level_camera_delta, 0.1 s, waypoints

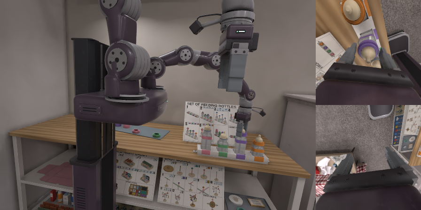R 167 15 404, 0 100 0, 18 0 98, 94. L 496 305 939, -1 100 0, -69 0 -72, 68. Base. Camera 455, 1 17 98, 100 -5 0

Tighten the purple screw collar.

R500500500500500500500 L501499500501475500500 B500500500
